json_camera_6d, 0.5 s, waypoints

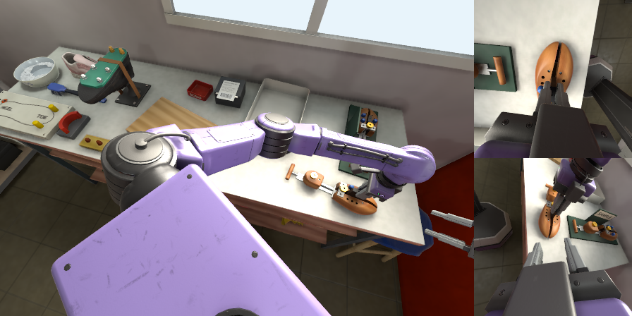R 546 181 547, -61 -23 76, 25 -96 -8, 45. L 412 114 649, 0 48 88, -47 78 -43, 13. Base. Head 48 61. Camera 702, 0 -48 -88
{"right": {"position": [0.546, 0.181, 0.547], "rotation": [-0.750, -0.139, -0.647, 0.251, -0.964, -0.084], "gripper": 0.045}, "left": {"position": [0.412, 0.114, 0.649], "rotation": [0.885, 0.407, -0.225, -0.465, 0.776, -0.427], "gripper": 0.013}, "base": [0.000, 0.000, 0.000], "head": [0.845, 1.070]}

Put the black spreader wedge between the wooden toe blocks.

{"right": {"position": [0.545, 0.180, 0.548], "rotation": [-0.750, -0.139, -0.647, 0.251, -0.964, -0.084], "gripper": 0.045}, "left": {"position": [0.411, 0.127, 0.671], "rotation": [0.885, 0.410, -0.222, -0.466, 0.772, -0.432], "gripper": 0.000}, "base": [0.000, 0.000, 0.001], "head": [0.843, 1.069]}
